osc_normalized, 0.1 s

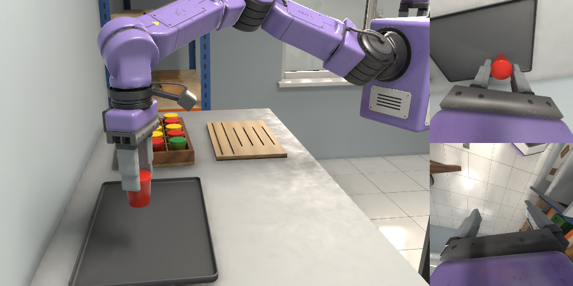R 383 -398 301, 0 0 -100, 0 100 0, 94. L 65 796 140, 0 0 -100, -70 72 1, 44. Base. Camera -525 1014 425, 79 -50 -35, -53 -85 -1

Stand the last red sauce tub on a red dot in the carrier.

[0.000, 0.000, 0.000, 0.000, 0.000, 0.000, -1.00, 0.142, -0.046, 0.000, 0.009, -0.002, -0.048, 0.11, 0.000, 0.000, 0.000]
